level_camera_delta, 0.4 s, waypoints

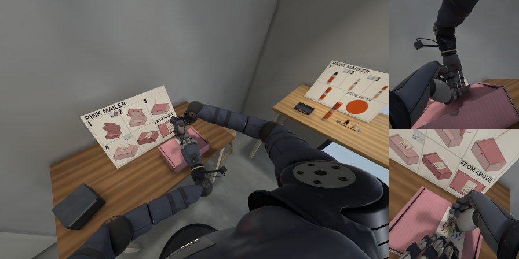R -80 560 450, -2 96 -29, -66 21 72, 9, tips 15 34 124, 21 59 125, 4 57 124, -12 57 120, -27 62 110. L -17 540 401, -20 47 86, 27 87 -42, 21, tips 14 -28 125, 21 -64 125, 4 -64 125, -13 -65 121, -28 -67 109. Base. Camera 648, 0 74 68, 100 0 0

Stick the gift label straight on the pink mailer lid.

R502506499499500500503t500500500i500500500m500508504r499508504l500501500 L503499498500500500498t501498500i500500500m500500500r500501500l500500500 B500500500
